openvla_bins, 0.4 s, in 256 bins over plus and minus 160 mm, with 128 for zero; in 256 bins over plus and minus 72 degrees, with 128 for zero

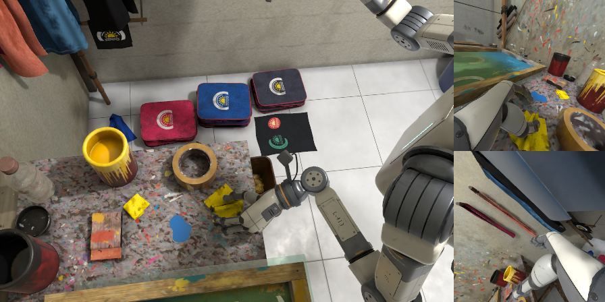R 44 -364 830, -58 77 -27, -81 -50 30, 96, tips 15 -12 123, 21 106 124, 4 106 125, -13 107 122, -28 104 102. L -10 134 877, -78 0 62, 42 -74 53, 41, tips 15 -19 124, 23 -75 125, 6 -75 125, -10 -40 66, -22 -39 59. Camera 1658, 5 -40 -91

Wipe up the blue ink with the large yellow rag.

128 128 128 128 128 128 255 128 128 128 128 128 128 128 128 128 128 128 128 128 128 128 129 138 148 128 128 128 84 128 126 128 128 130 128 128 129 128 128 128 128 129 127 128
